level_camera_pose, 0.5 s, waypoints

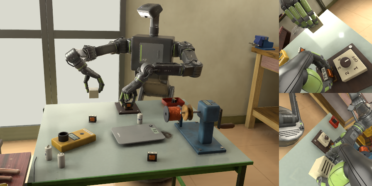R -238 496 1530, 3 99 -10, 97 0 26, 44, tips 15 18 124, 21 78 125, 4 77 125, -12 77 122, -28 74 109. L -38 565 1523, 4 100 0, 96 -4 26, 24, tips 15 -28 123, 26 -66 124, 5 -67 124, -10 -43 56, -22 -42 51. Base. Camera 607, 1 31 95, 100 -4 0
R440624632503599490597500526044t500500500i500500500m500500500r500500500l500500500 L491641631504600500596496526024t500500500i500500500m500500500r500500500l500500500 B500500500

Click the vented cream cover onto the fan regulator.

R440624632503599490597500526030t502543484i499474494m501486497r501495499 L491640631505600501597495525009t506462482i496518494m500519492r499500500
